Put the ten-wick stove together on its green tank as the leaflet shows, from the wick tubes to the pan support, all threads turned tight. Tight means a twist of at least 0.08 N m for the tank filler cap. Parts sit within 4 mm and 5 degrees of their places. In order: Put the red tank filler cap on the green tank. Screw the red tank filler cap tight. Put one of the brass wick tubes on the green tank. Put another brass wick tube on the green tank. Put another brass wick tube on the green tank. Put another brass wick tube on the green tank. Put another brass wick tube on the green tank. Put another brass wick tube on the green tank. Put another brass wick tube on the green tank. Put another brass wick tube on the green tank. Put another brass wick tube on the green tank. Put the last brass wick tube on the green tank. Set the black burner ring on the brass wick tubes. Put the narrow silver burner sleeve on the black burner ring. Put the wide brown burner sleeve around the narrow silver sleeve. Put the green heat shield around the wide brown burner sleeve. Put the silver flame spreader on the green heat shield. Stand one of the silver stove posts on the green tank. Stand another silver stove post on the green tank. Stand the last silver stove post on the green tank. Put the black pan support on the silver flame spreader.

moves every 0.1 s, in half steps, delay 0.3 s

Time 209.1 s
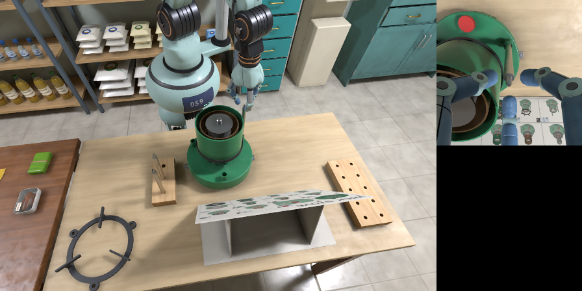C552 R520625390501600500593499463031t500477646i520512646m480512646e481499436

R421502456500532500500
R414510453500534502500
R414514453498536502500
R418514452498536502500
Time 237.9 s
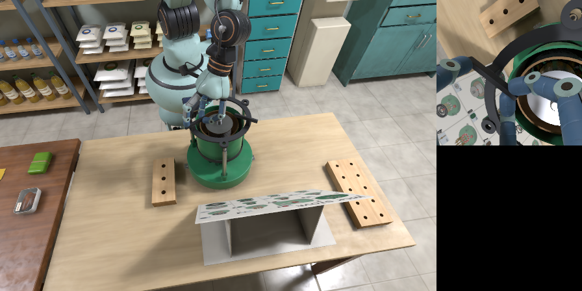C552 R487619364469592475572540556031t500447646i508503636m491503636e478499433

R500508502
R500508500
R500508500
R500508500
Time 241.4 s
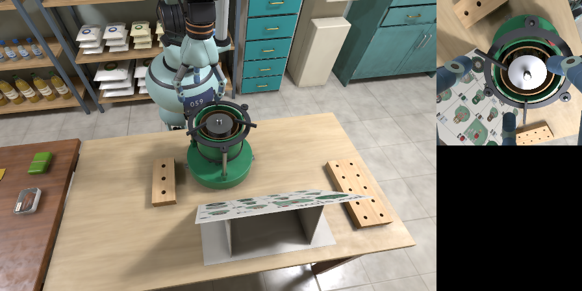C552 R485598372493600494578509561090t500447647i546526647m454527647e469495450

hold
R500500500
hold
hold
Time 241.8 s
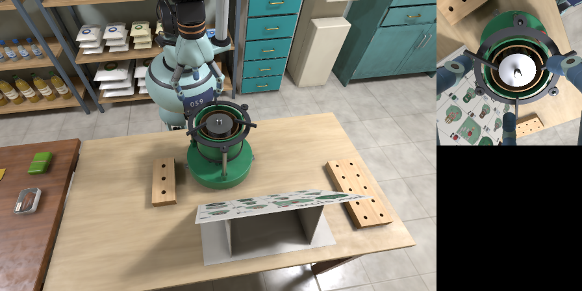C552 R485598374499600500579500562090t500447647i546526647m454527647e469495450

hold
hold
hold
hold
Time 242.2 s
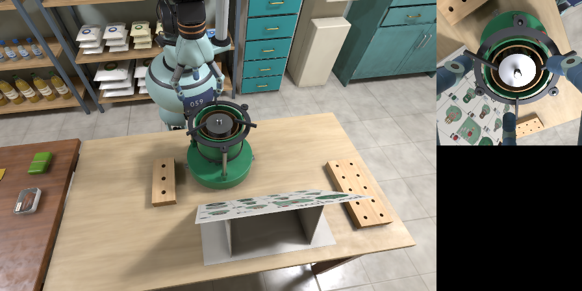C552 R485598374499600500579501562090t500447647i546526647m454527647e469495450

hold
hold
hold
hold
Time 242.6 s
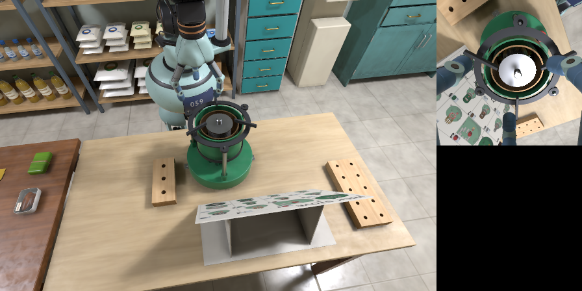C552 R485598374499600500579501562090t500447647i546526647m454527647e469495450

done
